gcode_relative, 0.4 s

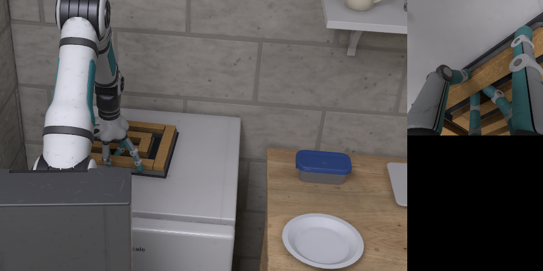R 592 -60 885, 7 0 -100, 98 -21 6, 27, tips 0 -24 147, 95 -31 143, 12 16 146, -12 16 146, -89 -29 145. Base. Camera -1000 -148 2016, 83 -9 -55, -8 -100 5

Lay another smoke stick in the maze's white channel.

G91 G1 X0.0 Y0.0 Z0.0 A0.0 B0.0 C0.0 S28.1
M100 (thumb) 0.0 -19.3 10.0
M100 (index) -5.1 2.0 2.5
M100 (middle) 0.9 13.8 5.2
M100 (ring) -0.3 14.5 5.2
